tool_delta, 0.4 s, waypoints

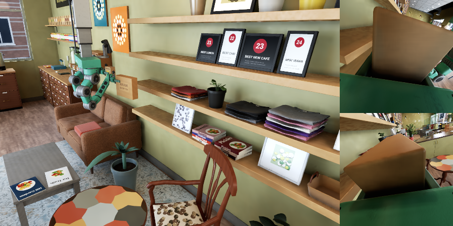R -477 517 2393, 72 0 -69, -69 0 -72, 70. L -672 501 2743, 73 0 -69, -69 0 -73, 64. Base. Camera 1845, 0 34 94, 100 0 0

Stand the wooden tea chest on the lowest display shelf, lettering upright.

R501498498500500500481 L502498499500500500496 B524559486
